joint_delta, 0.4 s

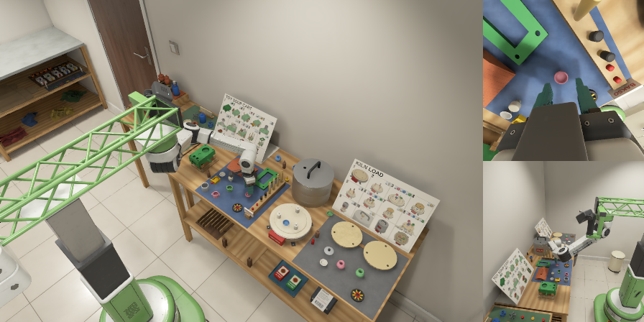R joints -41 68 107 100 -65 -78 -35, 718 -108 870, 0 0 -100, -50 -87 1, 47. Torso joints 526. Base. Camera -176 -936 2305, 51 49 -71, 67 -74 -4

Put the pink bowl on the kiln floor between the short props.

R497482521473521525513500 B500500500
